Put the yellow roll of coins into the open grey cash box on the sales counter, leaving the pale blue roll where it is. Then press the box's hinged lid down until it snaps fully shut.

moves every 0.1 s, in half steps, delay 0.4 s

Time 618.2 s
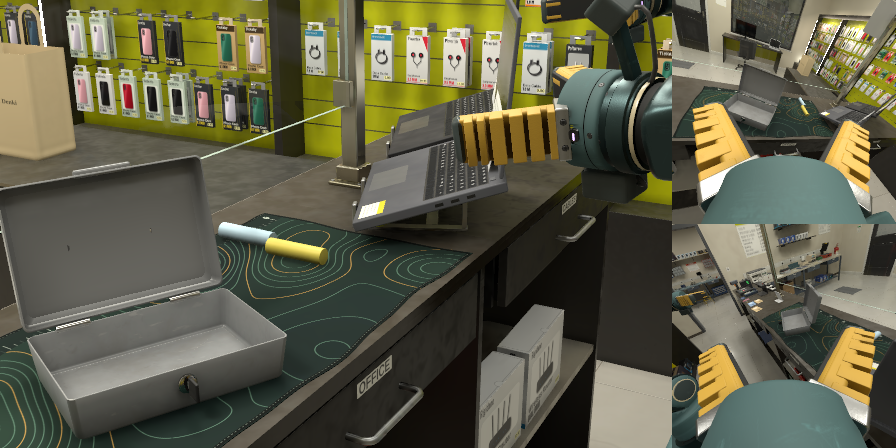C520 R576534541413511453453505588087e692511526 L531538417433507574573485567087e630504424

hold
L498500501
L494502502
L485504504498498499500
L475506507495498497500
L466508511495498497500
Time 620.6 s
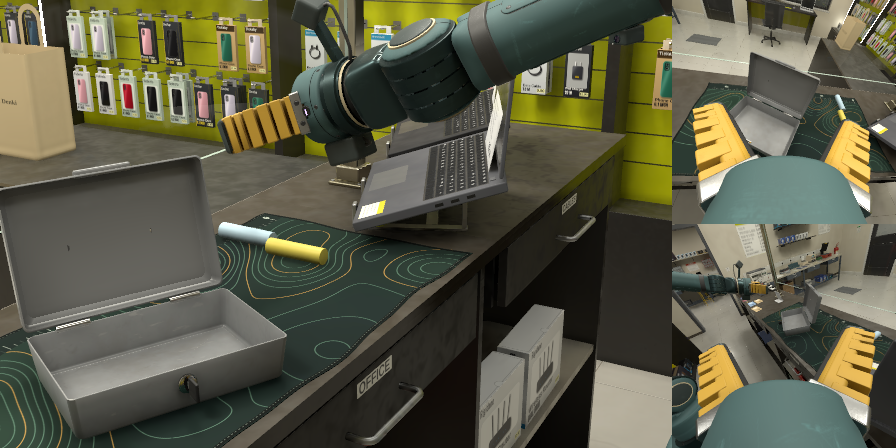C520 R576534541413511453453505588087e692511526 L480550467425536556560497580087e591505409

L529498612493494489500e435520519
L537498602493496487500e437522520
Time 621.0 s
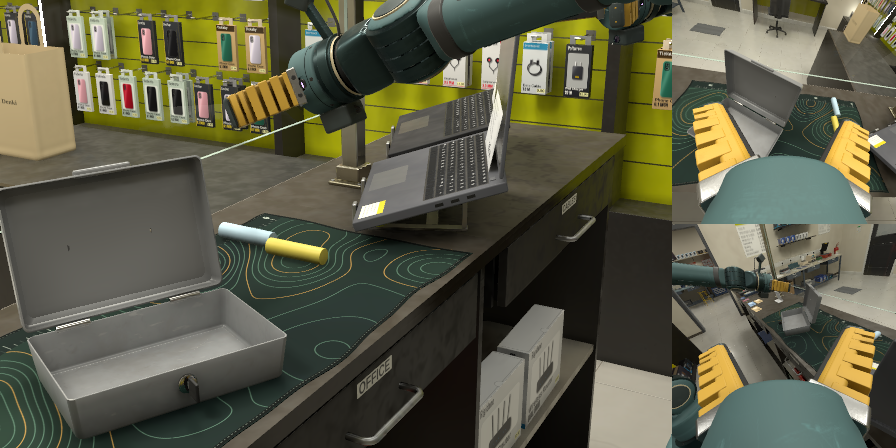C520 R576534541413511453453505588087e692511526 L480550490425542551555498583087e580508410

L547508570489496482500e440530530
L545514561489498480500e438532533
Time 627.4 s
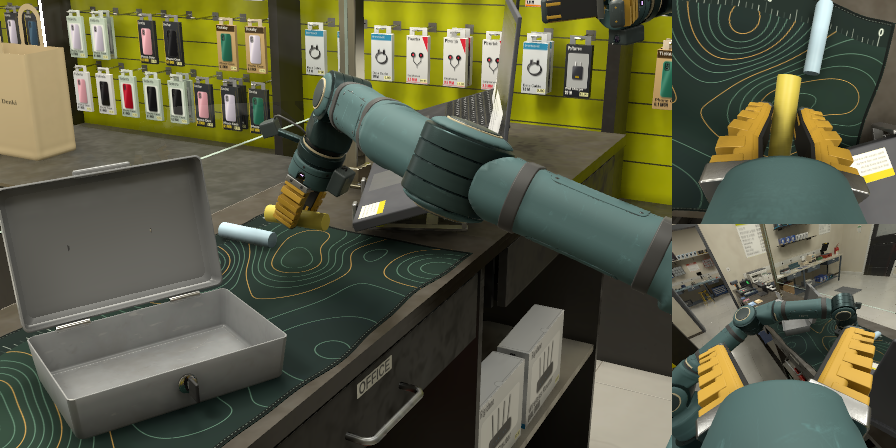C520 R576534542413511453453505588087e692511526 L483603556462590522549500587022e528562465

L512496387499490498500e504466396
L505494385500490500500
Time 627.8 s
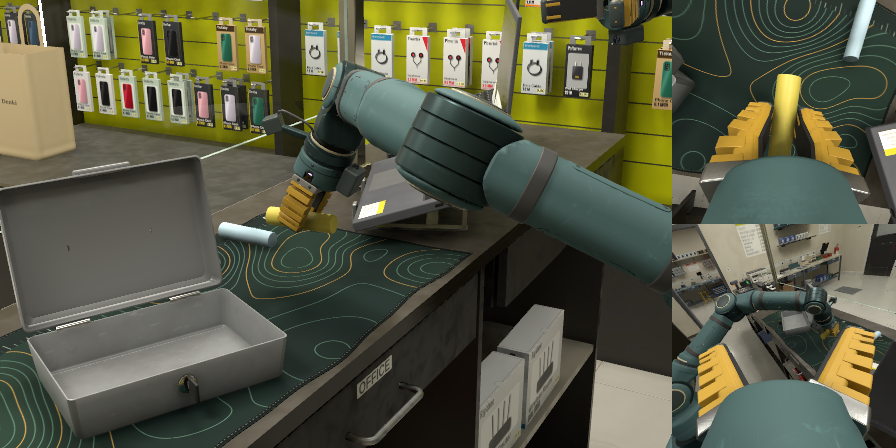C520 R576534541413511452453505588087e692511526 L485600537460590520544500590022e526554448

L454494400498488499500
L437494409500490500500e508500444
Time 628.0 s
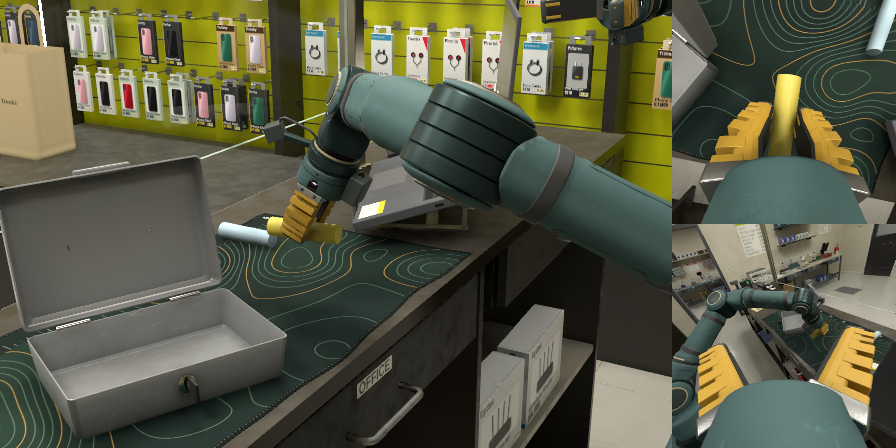C520 R576534541413511452453505588087e692511526 L486600522460590518540500592022e527548432

L424494423500490500500e500514459
L415496427500490500500
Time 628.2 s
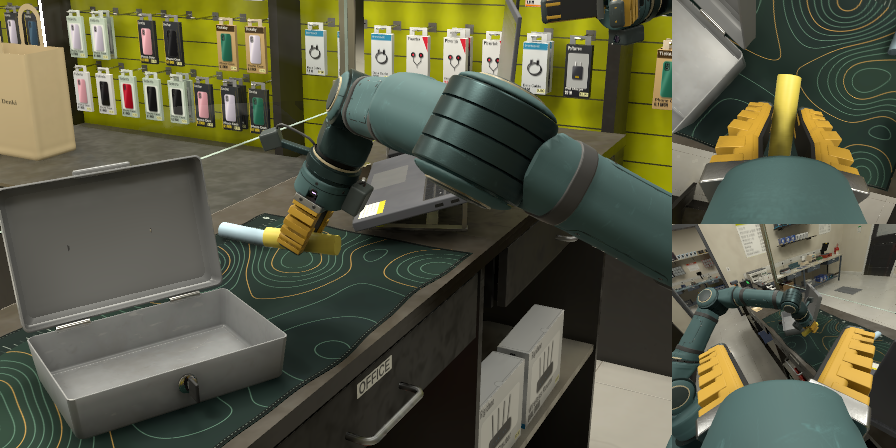C520 R576534541413511452453505588087e692511526 L485599514459590517537500593022e528547427

L412496432500490500500
L413500436500490500500
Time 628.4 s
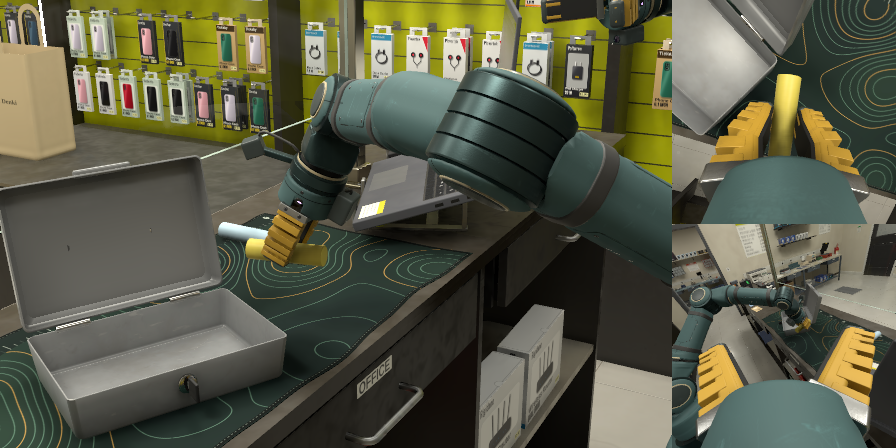C520 R576534541413511452453505588087e692511526 L480599504459590515533500594022e530545419

L418510439499492502500
L428522446499494502500
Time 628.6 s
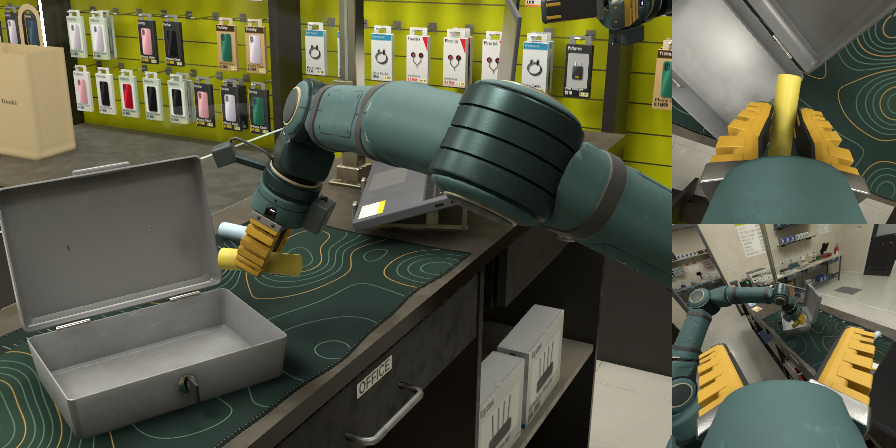C520 R576534541413511453453505588087e692511526 L469598494459590513529500596022e530547413

L454528464
L475528482
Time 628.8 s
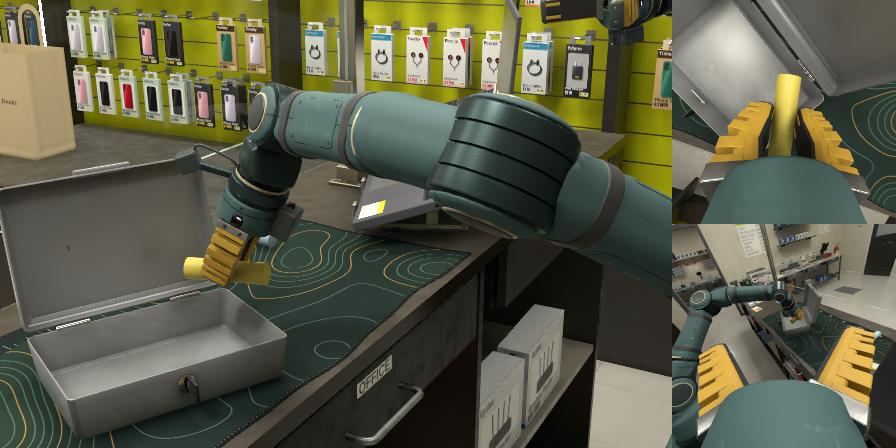C520 R576534541413511453453505588087e692511526 L460599487458590512526499597022e529549412

L493518496
hold
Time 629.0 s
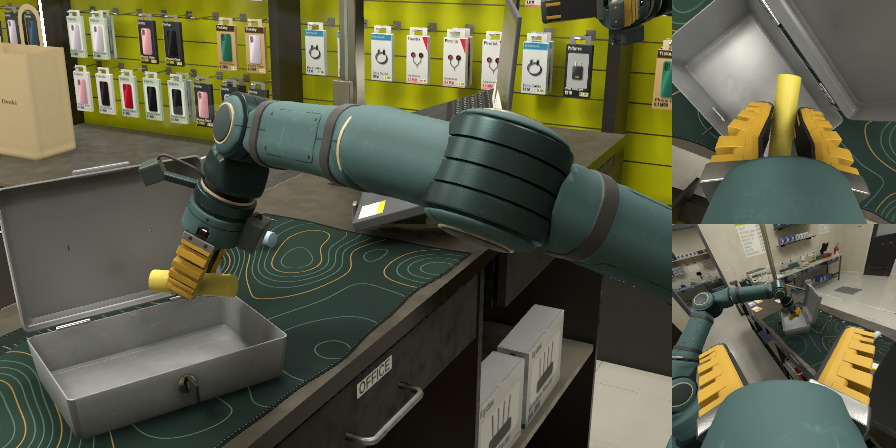C520 R576534541413511453453505588087e692511526 L454600482458590511524500597022e528551412

hold
hold
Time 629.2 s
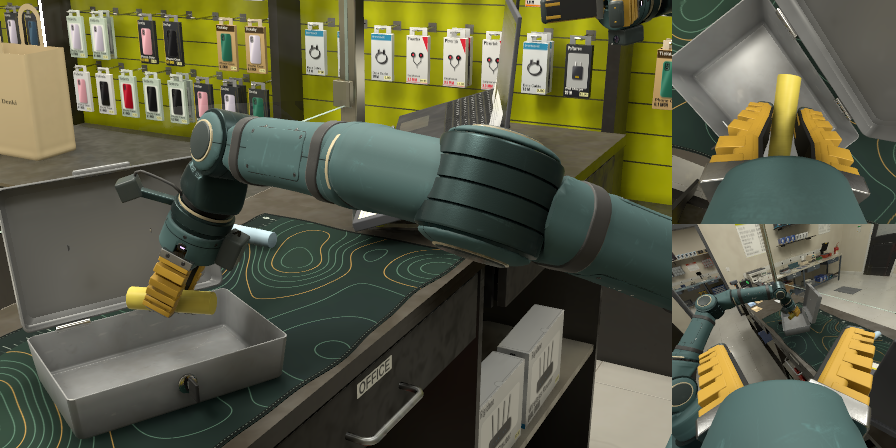C520 R576534541413511453453505588087e692511526 L449604479457590510523500597022e527554411

hold
hold
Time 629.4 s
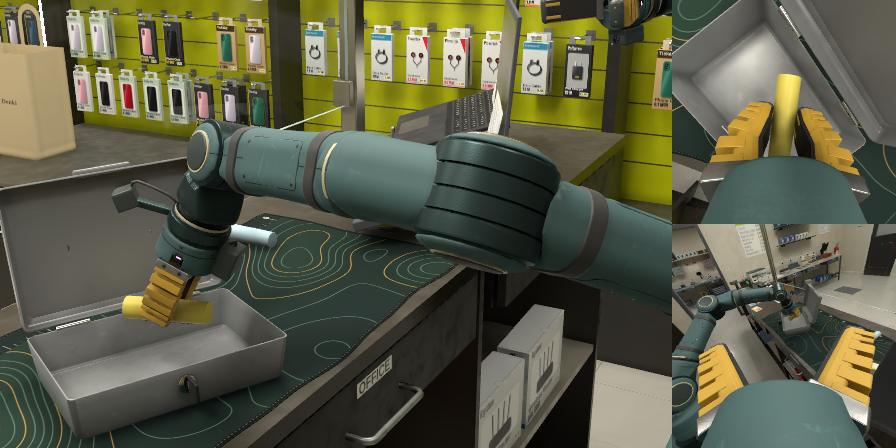C520 R576534541413511453453505588087e692511526 L449605479457590510523500597022e526555411

L502496501
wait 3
L502512499
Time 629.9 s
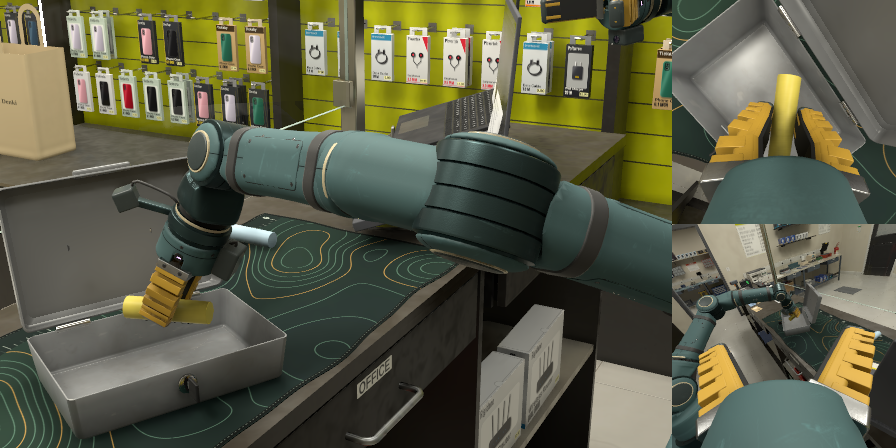C520 R576534541413511453453505588087e692511526 L449605479457590510523500597022e526555411

L502530499
L502548499e490526494
L500554500
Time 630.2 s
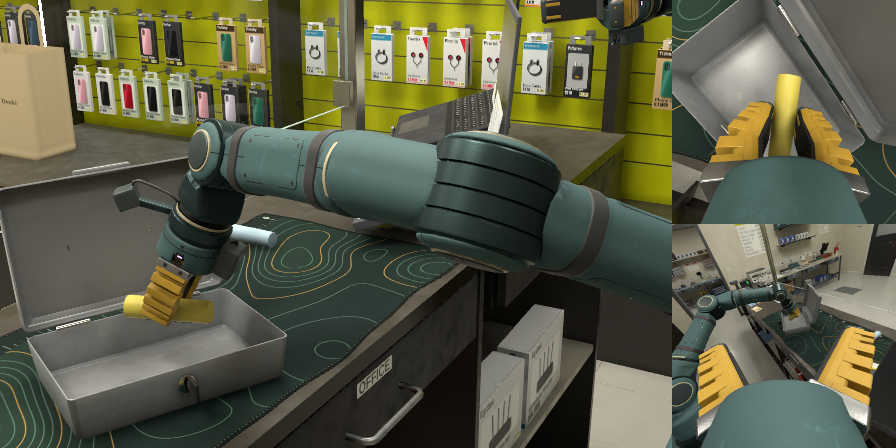C520 R576534541413511453453505588087e692511526 L449605479457590510523500597022e526555411

L500550500
L502538499
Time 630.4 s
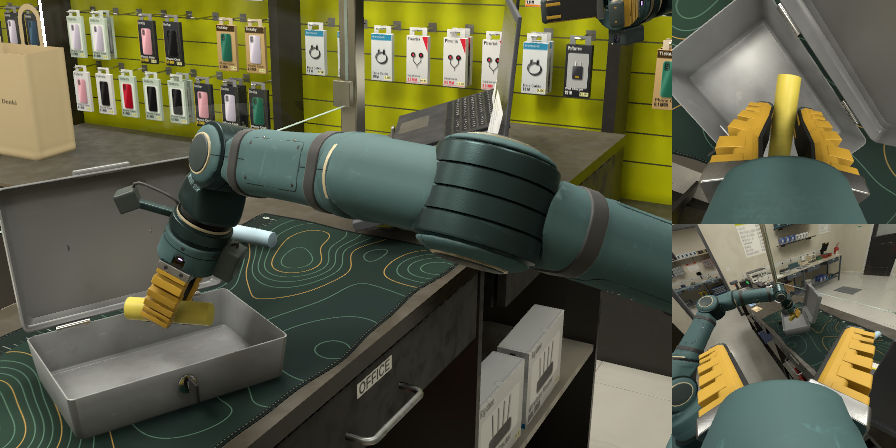C520 R576534541413511453453505588087e692511526 L449607479457590510523500597022e526555411

L502526499
L502518499500500500534
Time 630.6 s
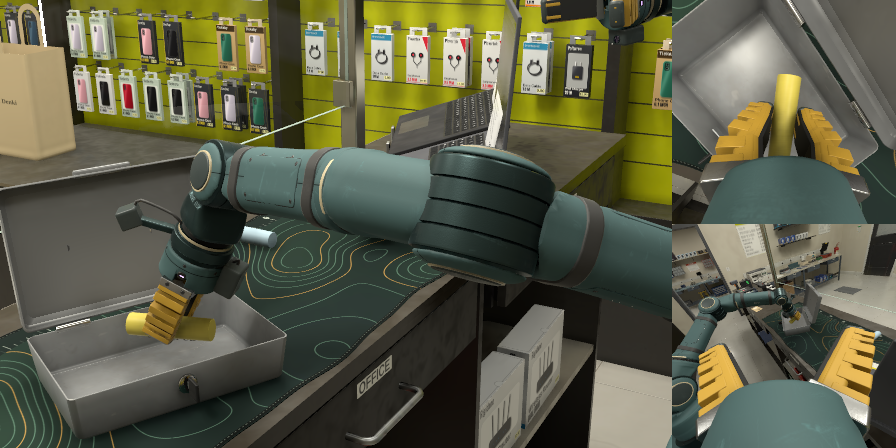C520 R576534541413511453453505588087e692511526 L449612479457590510523500597022e525557411

L500510500
L502504499
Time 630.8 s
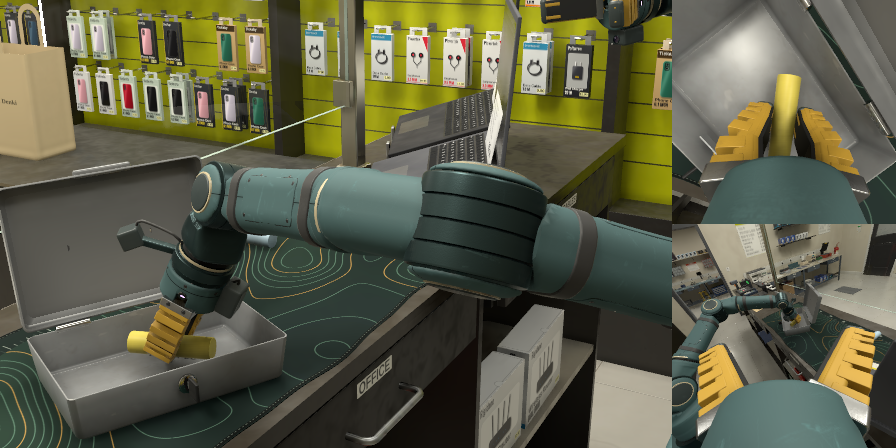C520 R576534541413511453453505588087e692511526 L449619479457590510523500597022e524561411

hold
hold
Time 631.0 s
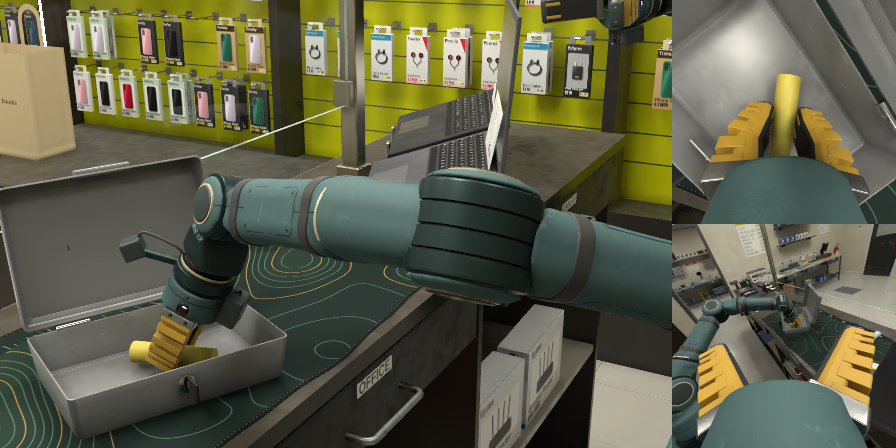C520 R576534541413511453453505588087e692511526 L449620479457590510523500597022e524561410

hold
hold
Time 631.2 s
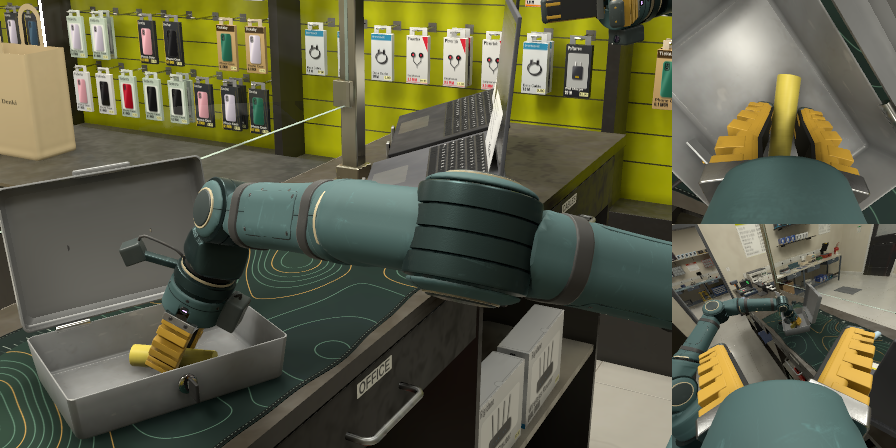C520 R576534541413511453453505588087e692511526 L449621479457590510523500597023e524562410

hold
hold
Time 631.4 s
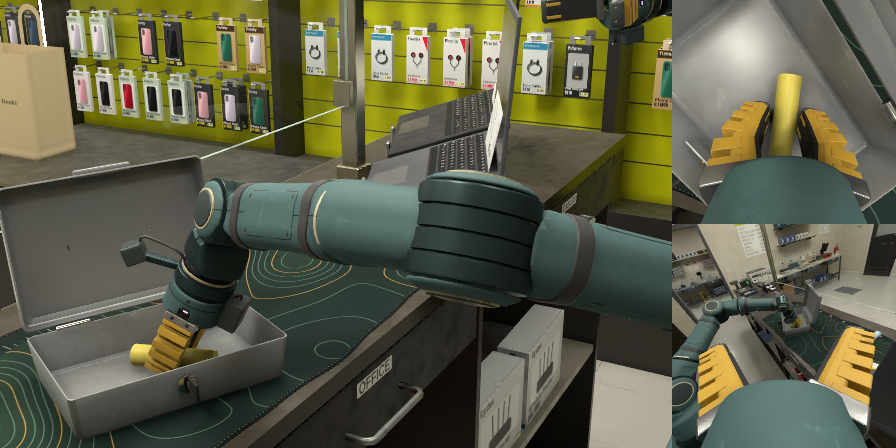C520 R576534541413511453453505588087e692511526 L449621479457590510523500597051e524562410

hold
hold
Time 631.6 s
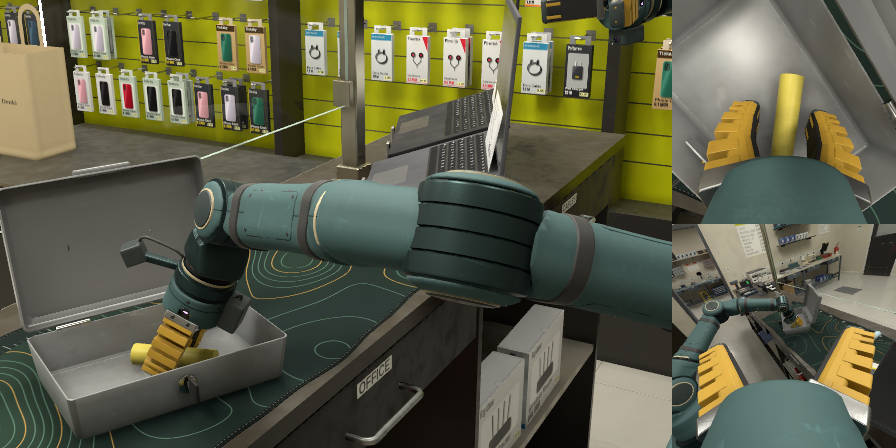C520 R576534541413511453453505588087e692511526 L449621479457590510523500597051e524562410

hold
L498502499
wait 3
L501482502
L501462502502500499500
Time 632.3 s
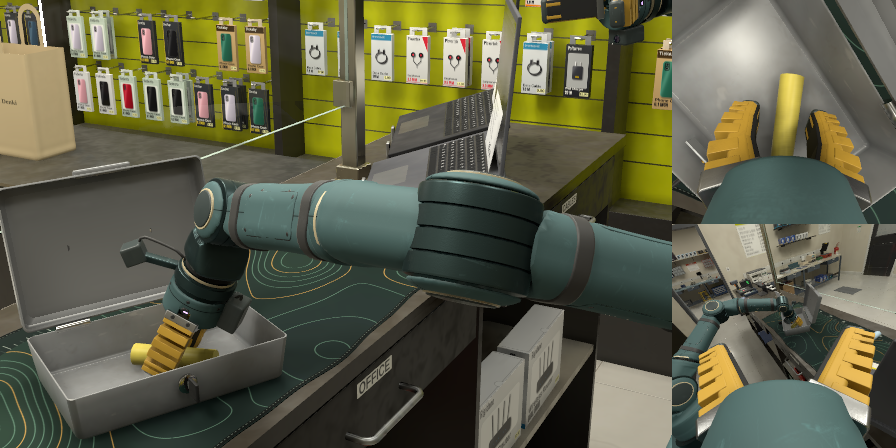C520 R576534541413511453453505588087e692511526 L449621479457590510523500597051e524562410

L499442504509494496500
L499434504516488492500
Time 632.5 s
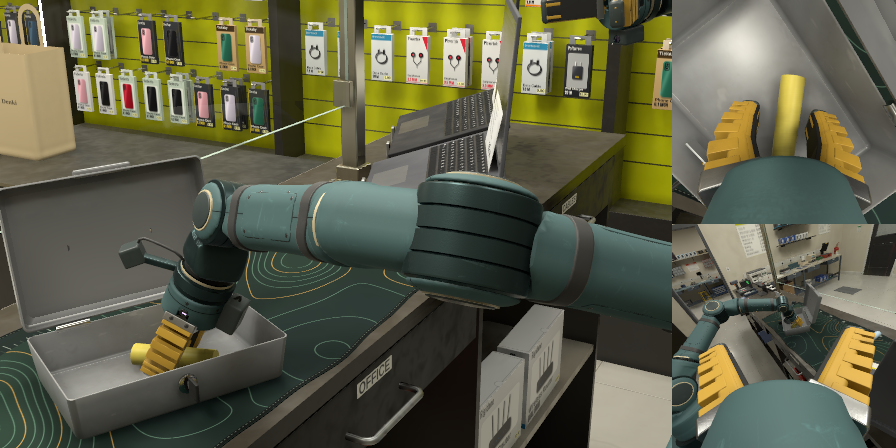C520 R576534541413511453453505588087e692511526 L449621479457590510523500597051e524562410

L498430507524482490500
L496430509528478489500
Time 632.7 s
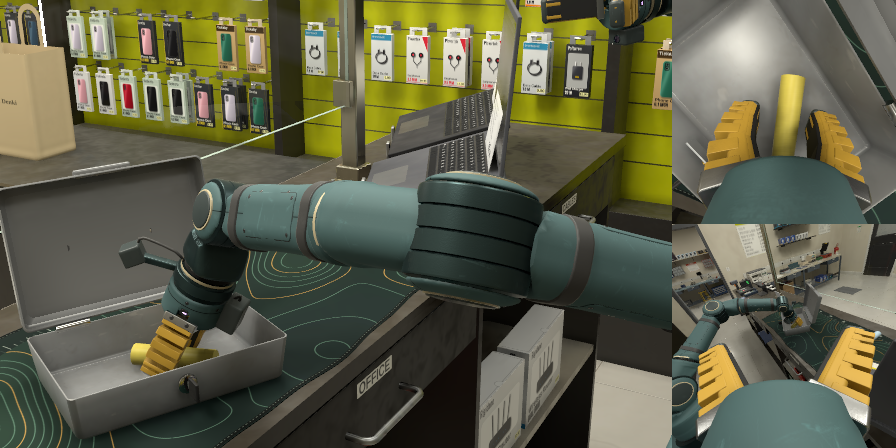C520 R576534541413511453453505588087e692511526 L449621479457590510523500597051e524562410

L497428511528478489500
L497426513528478489500
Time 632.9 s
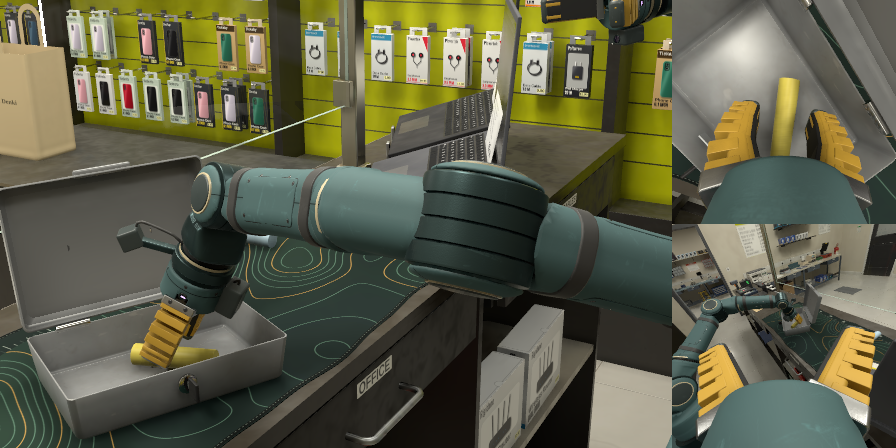C520 R576534541413511453453505588087e692511526 L449615479458590512522497598051e525560410

L496426516530478488500
L494428516529478486500
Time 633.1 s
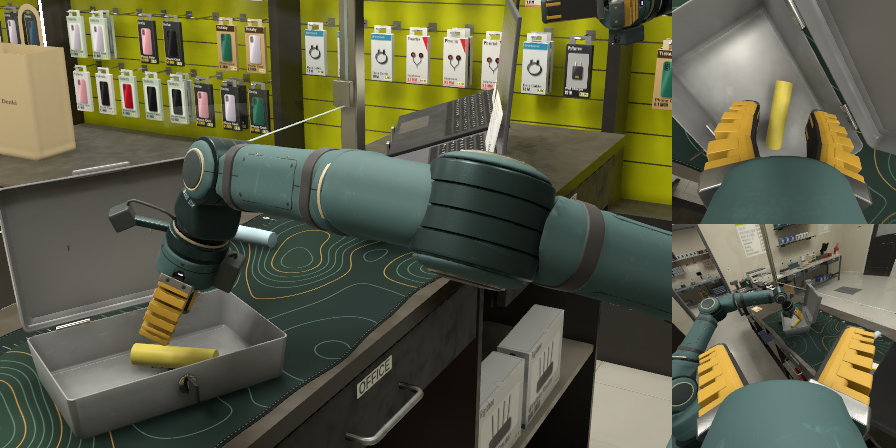C520 R576534541413511453453505588087e692511526 L449607480461590517515489598051e526558410

L494430518529478486500
L493430522528478489500e497498513
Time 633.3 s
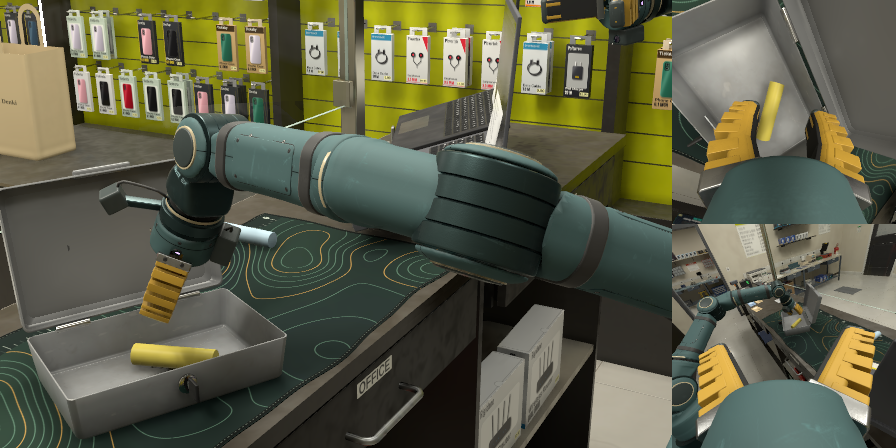C520 R576534541413511453453505588087e692511526 L448598481463590524505476597051e527555410

L491434527528478489500
L484440533528478489500
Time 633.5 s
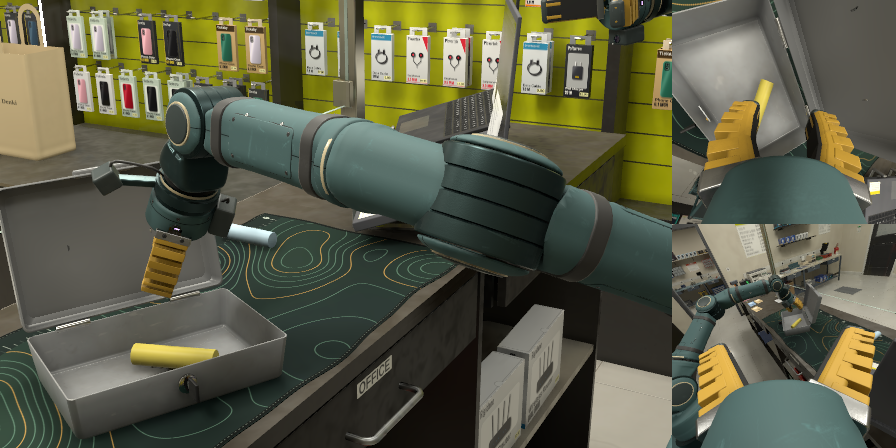C520 R576534541413511453453505588087e692511526 L448590483465588531496466594051e527554411

L478450543528478489500
L472462553528480489500
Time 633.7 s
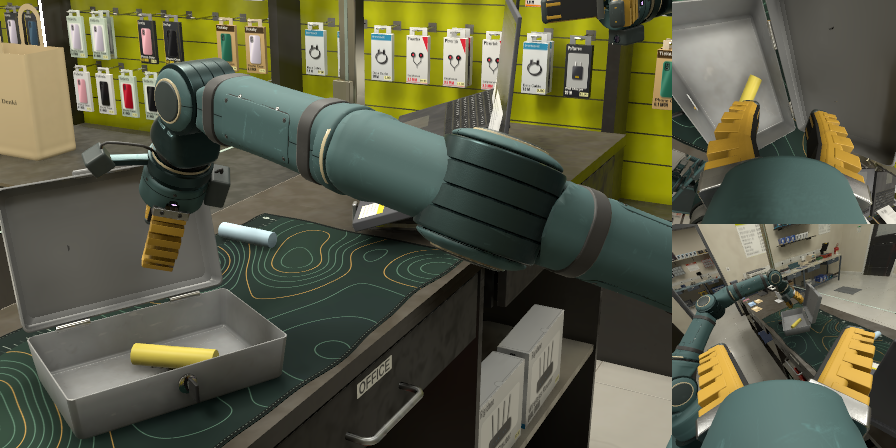C520 R576534541413511453453505588087e692511526 L447585484467587536489459590051e527554412

L468478560526482489500
L464494561519486493500
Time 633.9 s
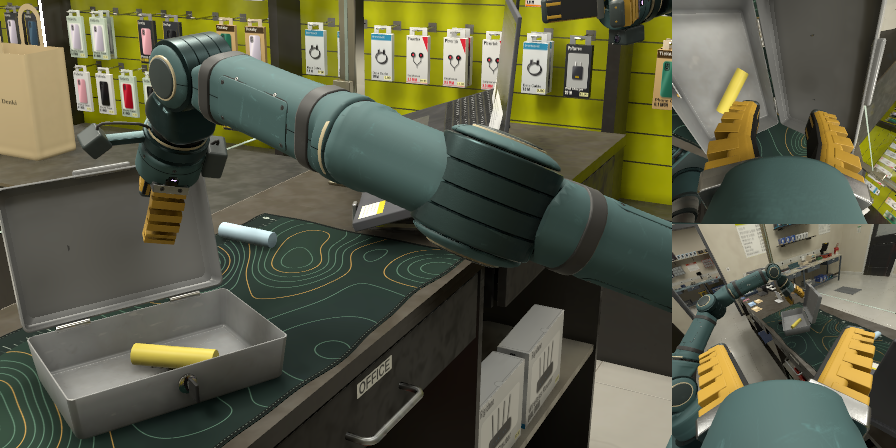C520 R576534541413511453453505588087e692511526 L446578487467585542480451585051e526554414

L470504551512492497500
L477508539504496499500
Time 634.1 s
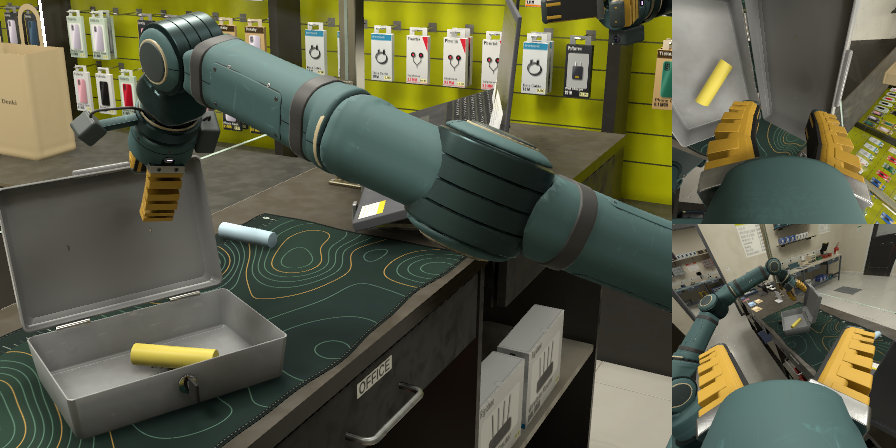C520 R576534541413511453453505588087e692511526 L444571492467581549469442575051e524555421

L488506518
L496502507
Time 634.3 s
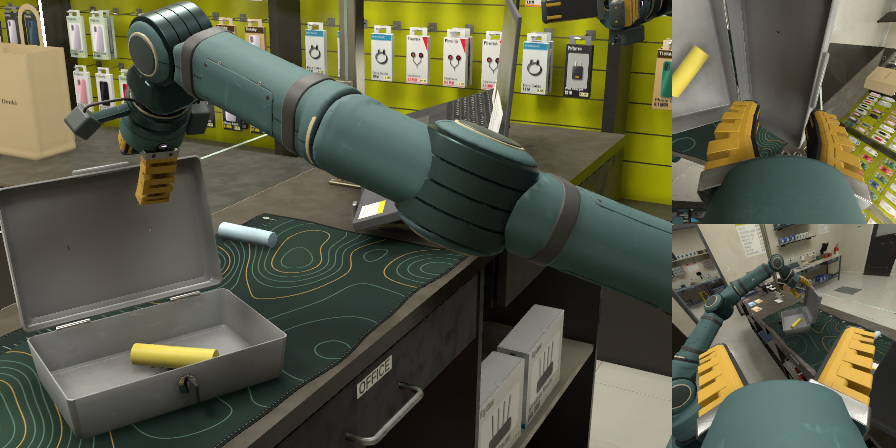C520 R576534541413511453453505588087e692511526 L441570497467578553464438569051e524556425

hold
L500500500
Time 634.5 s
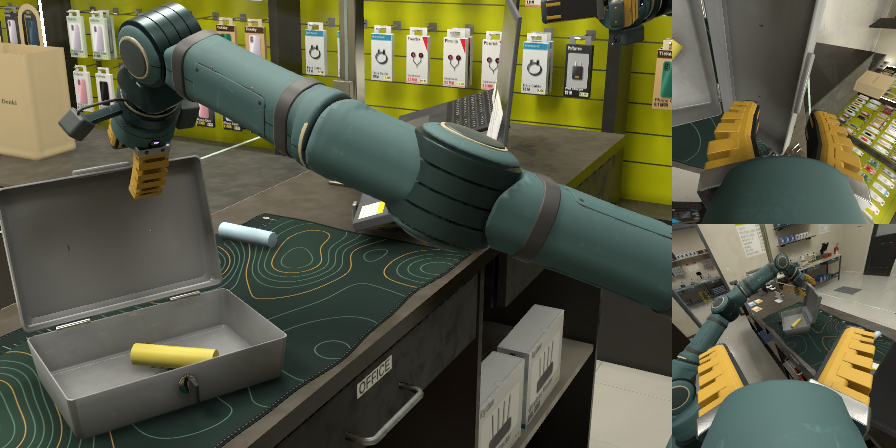C520 R576534541413511453453505588087e692511526 L438570503467576555460436565051e522558433

L498502501
L496514507
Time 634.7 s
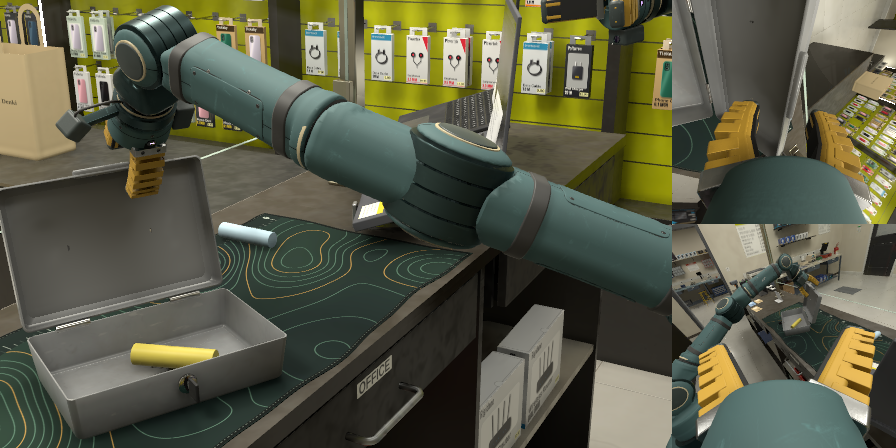C520 R576534541413511453453505588087e692511526 L436571505467576555460436565051e522559438

L491528515
L488536518
L488532516
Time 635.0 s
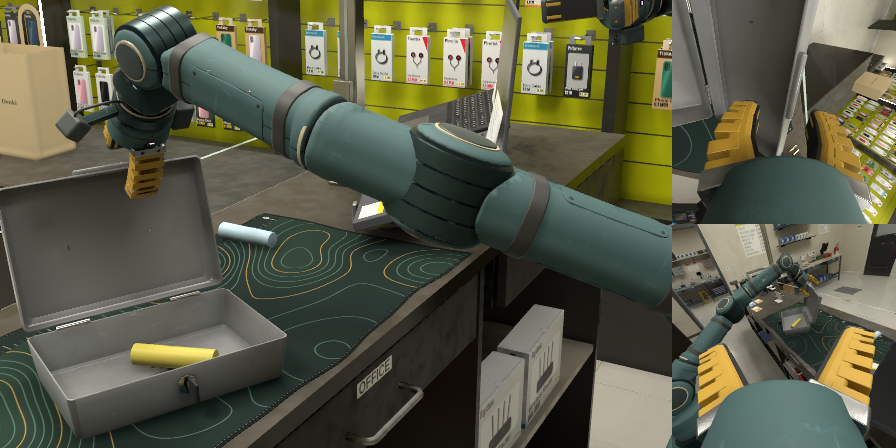C520 R576534541413511453453505588087e692511526 L436571505466576555460435565051e522559438

L499524502
L510514483
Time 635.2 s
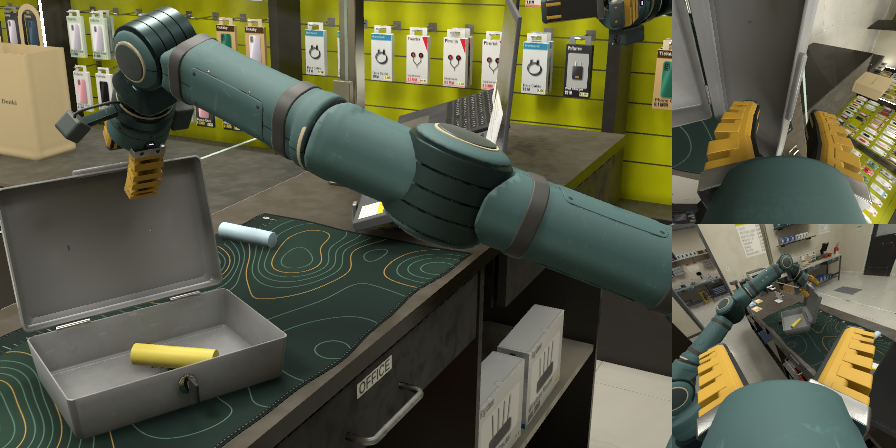C520 R576534541413511453453505588087e692511526 L436573506467576555460435565051e522561440

L520504466
L524496459
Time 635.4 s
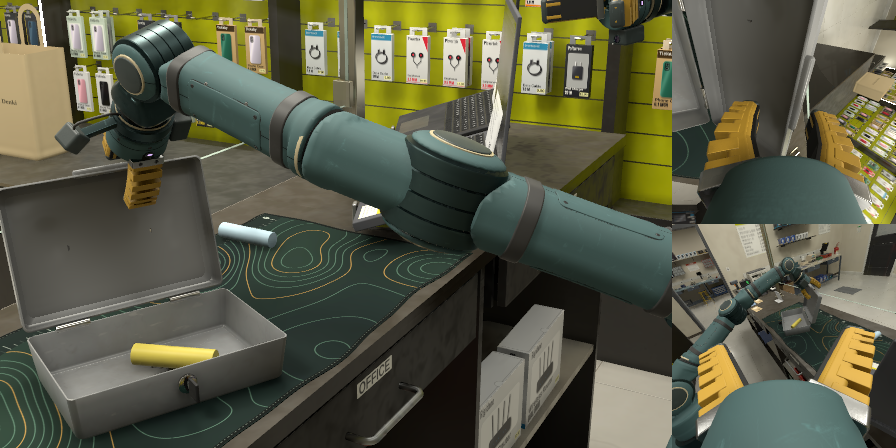C520 R576534541413511453453505588087e692511526 L435575508466576555460436565051e522562441

L531498451498500499500
L534500442495500495500
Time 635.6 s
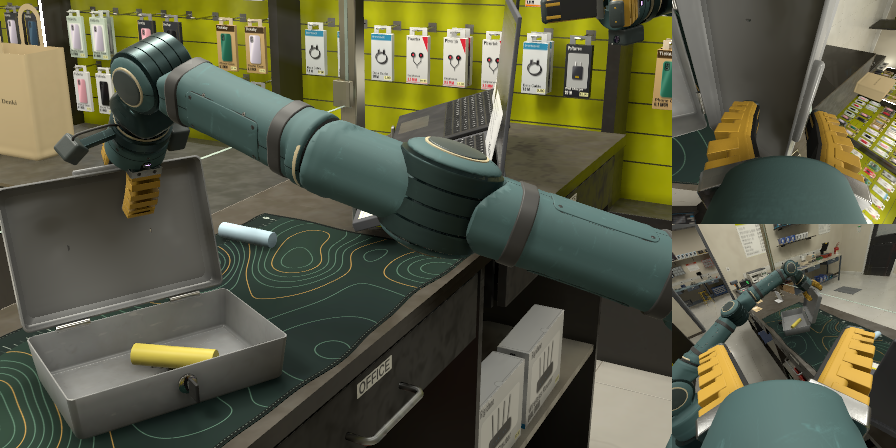C520 R576534541413511453453505588087e692511526 L434578509467576555460436565051e521563441

L539508434492502494500
L543518427490502492500
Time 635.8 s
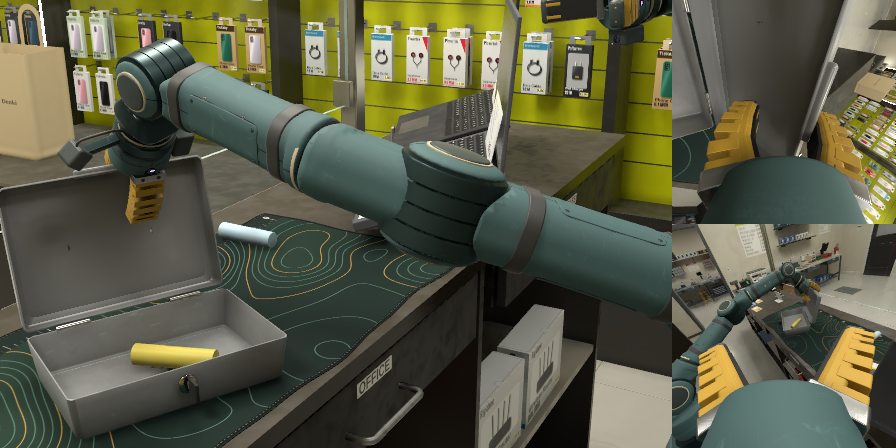C520 R576534541413511453453505588087e692511526 L437578505466576555460435565052e521561430

L545532424
L543542427495500495506
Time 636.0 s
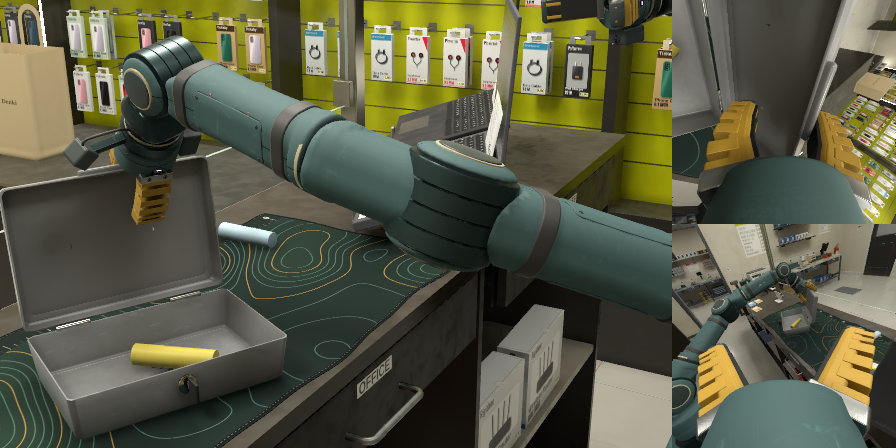C520 R576534542413511453453505588087e692511526 L439577501466576555460435565054e522560425

L542540431504500501500
L541548436509500504500
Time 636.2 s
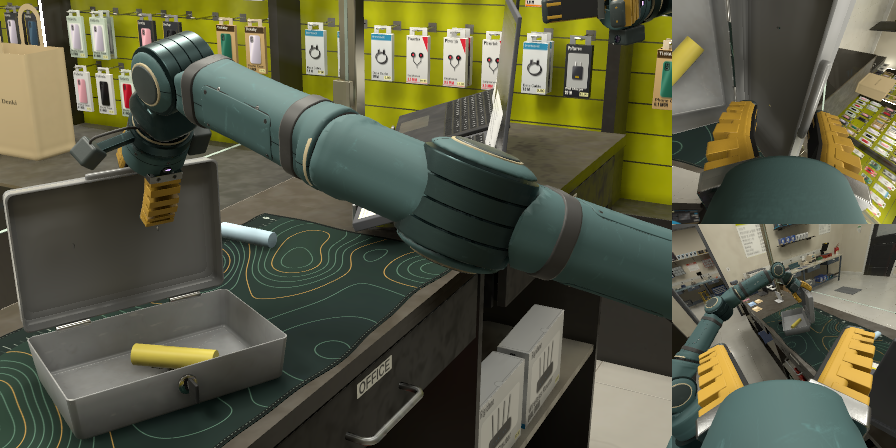C520 R577534541413511452453505588087e692511526 L443576494466577554460436566055e524557417

L535558443510502506500
L529562453507502504500
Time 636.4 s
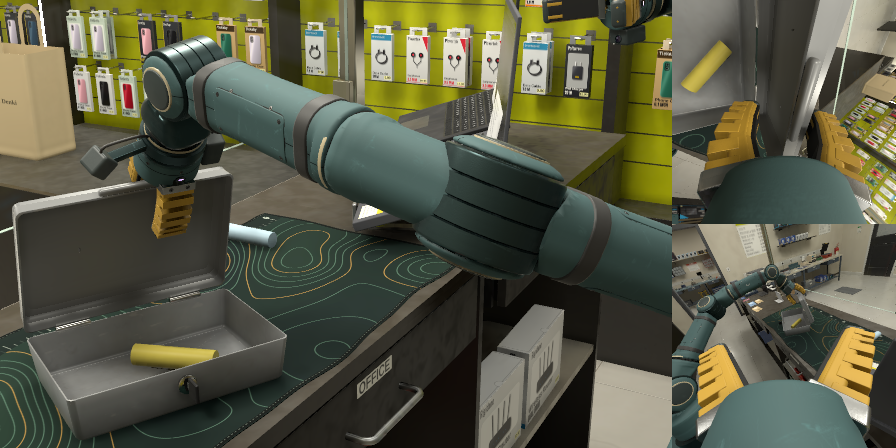C520 R576534541413511452453505588087e692511526 L448580485468580552458439568051e529555403

L525562461507500502500
L521554468505500503500
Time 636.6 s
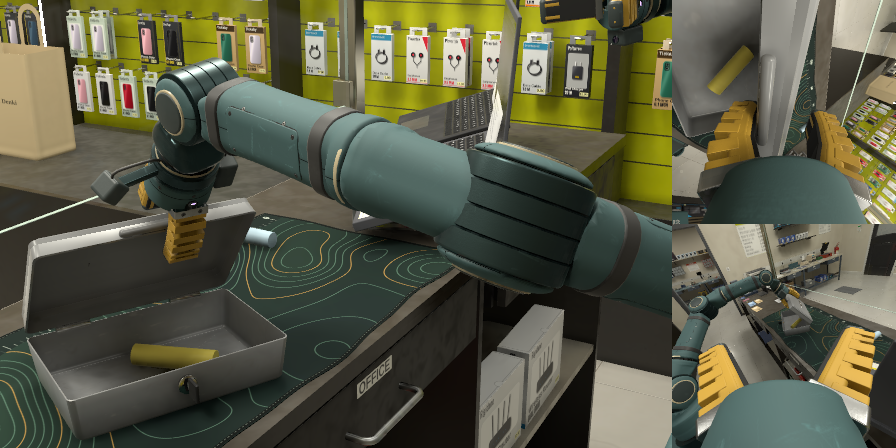C520 R576534541413511452453505588087e692511526 L453584477467578553459438566051e533555394

L518548473e512522468
L515540478498500499500
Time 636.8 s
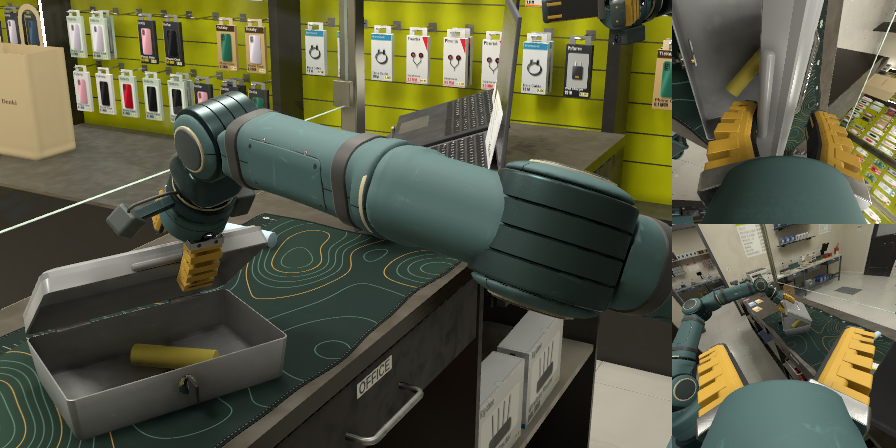C520 R577534541413511452453505588087e692511526 L456589473466576555460435565051e535556390

L511530481493500496500
L510522481490500494500
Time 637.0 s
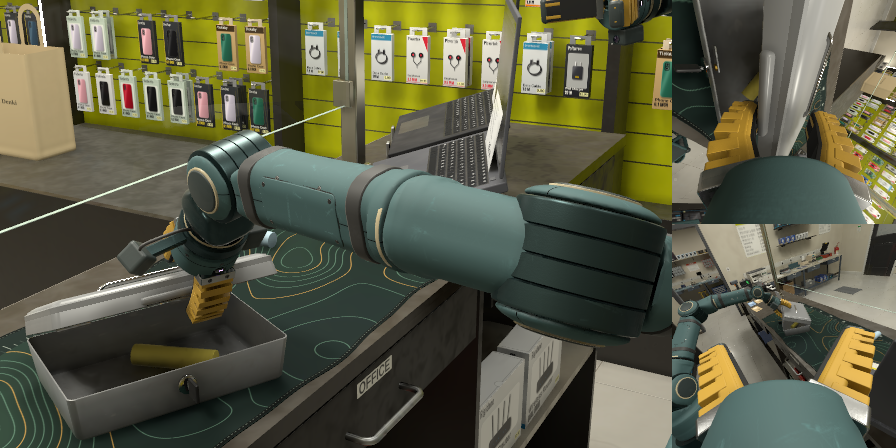C520 R576534541413511452453505588087e692511526 L459597468465574558461433563051e539559382

L509518485488500493500
L507516488485500489500
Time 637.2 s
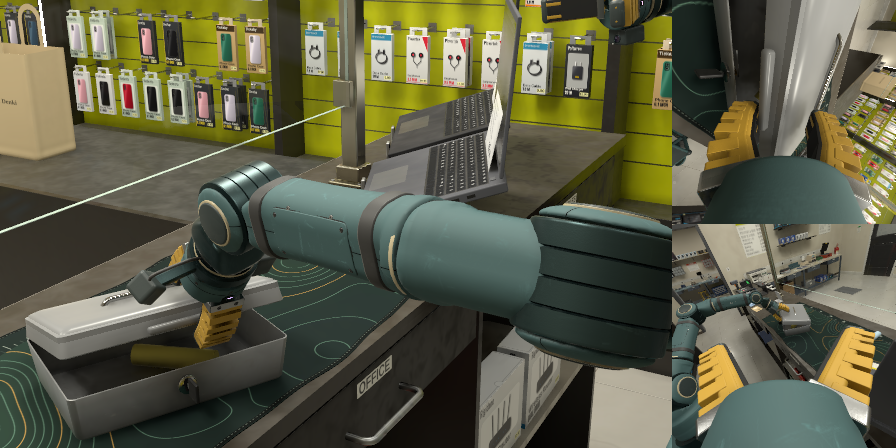C520 R576534541413511453453505588087e692511526 L461602465465573558461432562051e540561379

L504514493481500489500
L503514495481500490500
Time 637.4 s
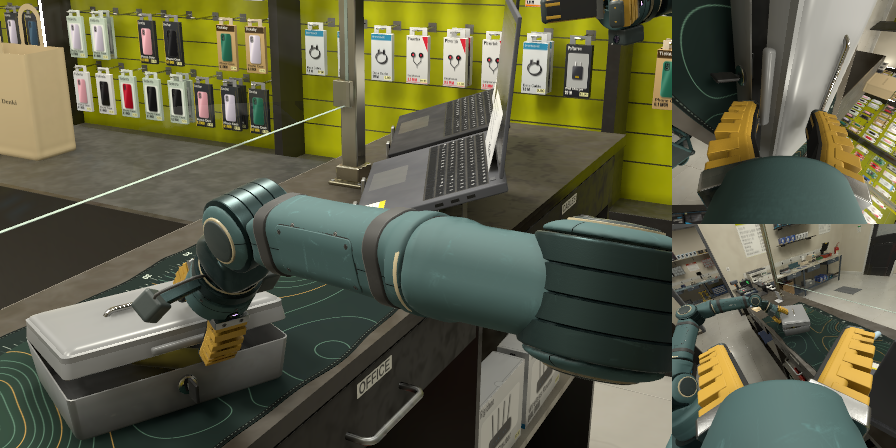C520 R576534541413511453453505588087e692511526 L462604464466575557461434564052e540560379

L502514499488500493500
L502516499
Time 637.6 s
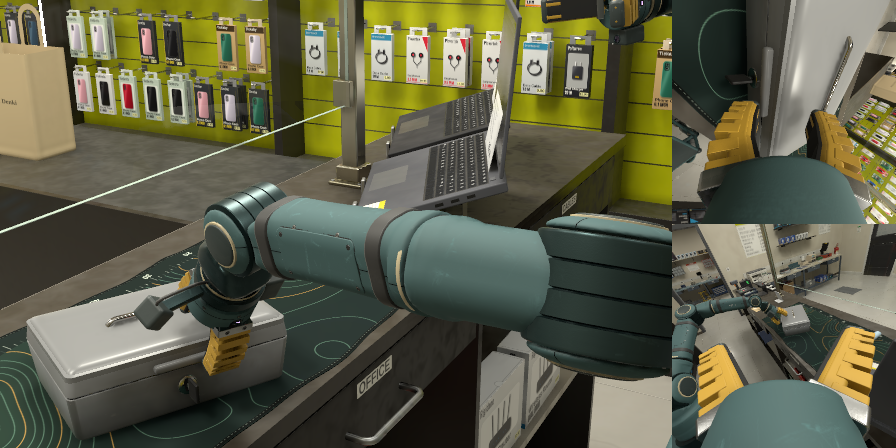C520 R576534541413511453453505588087e692511526 L463606462468579553459438567051e540559379

hold
hold
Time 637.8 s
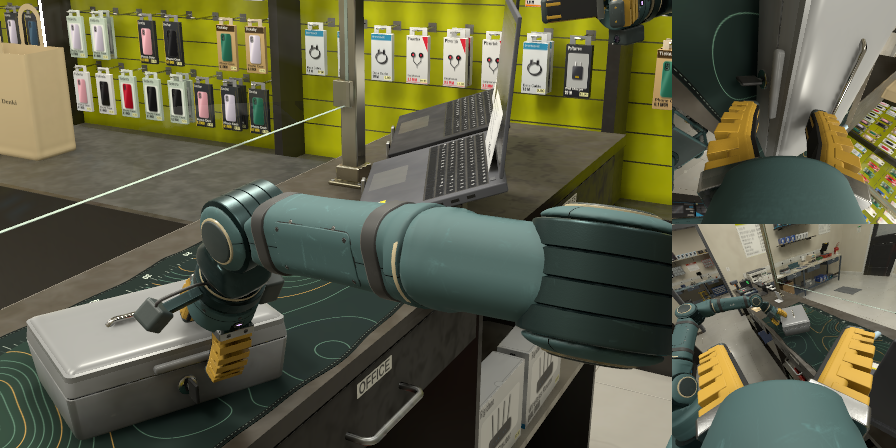C520 R576534541413511453453505588087e692511526 L463608461471582549457443570051e539558381

L500514500
hold
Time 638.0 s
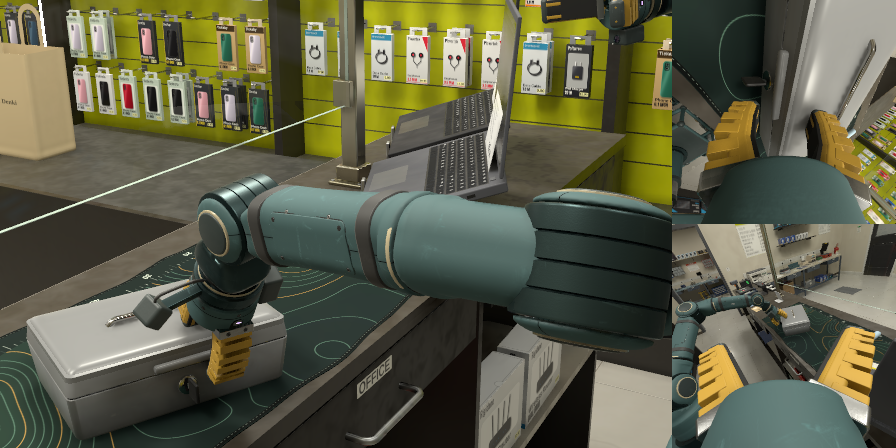C520 R577534541413511453453505588087e692511526 L463608461473585545455448572052e539557382

L500512500
L502500499
